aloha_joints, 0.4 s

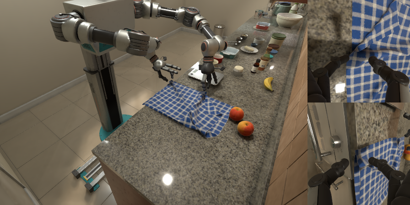R joints 85 -19 -113 97 -140 87 -57, 422 166 940, 69 13 -71, 71 1 70, 39, tips 0 -29 145, 23 103 129, 0 27 146, -23 103 129. L joints 83 35 -98 71 -87 56 -56, 688 172 975, 25 -26 -93, -4 -96 26, 38, tips 0 29 145, 23 -103 129, 0 -27 147, -23 -101 131. Torso joints 792. Base. Camera 933 -680 1569, -46 60 -65, 80 60 0
[1.445, 0.616, -1.710, 1.239, -1.524, 0.972, -0.972, 0.30, 0.000, 0.029, 0.145, 0.023, -0.103, 0.129, 0.000, -0.027, 0.147, -0.023, -0.101, 0.131, 1.479, -0.324, -1.972, 1.690, -2.449, 1.523, -0.991, 0.31, 0.000, -0.029, 0.145, 0.023, 0.103, 0.129, 0.000, 0.027, 0.146, -0.023, 0.103, 0.129, 0.792, 0.000, 0.000, 0.000]

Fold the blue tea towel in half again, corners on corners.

[1.510, 0.710, -1.708, 1.379, -1.560, 1.013, -1.062, 0.30, 0.000, 0.029, 0.145, 0.023, -0.103, 0.129, 0.000, -0.027, 0.147, -0.023, -0.103, 0.128, 1.501, -0.295, -1.964, 1.812, -2.455, 1.559, -0.926, 0.31, 0.000, -0.029, 0.145, 0.023, 0.102, 0.129, 0.000, 0.027, 0.146, -0.023, 0.103, 0.129, 0.792, 0.000, 0.000, 0.000]
